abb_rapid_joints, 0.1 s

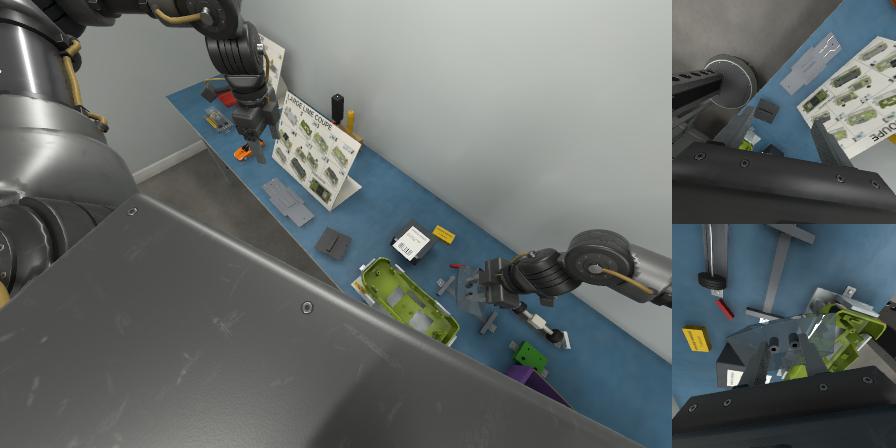R joints 71 45 -101 111 -62 -14 51, 416 -246 972, -3 20 -98, -98 -17 0, 41. L joints 118 57 -112 123 -84 13 75, 430 380 1220, 0 0 -100, 98 20 0, 80. Torso joints 938. Base. Camera 109 29 1616, 44 22 -87, 45 -89 0
T_ROB_R: MoveAbsJ [71.4,45.4,-100.8,111.3,-61.9,-13.7,50.8], vmax, fine, tool0;
T_ROB_R: g_MoveTo 40.7;
T_ROB_L: MoveAbsJ [117.8,57.2,-111.7,122.5,-83.8,13.5,74.6], vmax, fine, tool0;
T_ROB_L: g_MoveTo 79.7;
Set_torso [938.3];
Set_base [0.0,0.0,0.0];

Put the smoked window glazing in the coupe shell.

T_ROB_R: MoveAbsJ [72.6,37.9,-103.4,114.4,-65.4,-13.3,39.9], vmax, fine, tool0;
T_ROB_R: g_MoveTo 30.9;
T_ROB_L: MoveAbsJ [117.6,57.3,-111.7,122.5,-83.7,13.2,74.5], vmax, fine, tool0;
Set_torso [939.8];
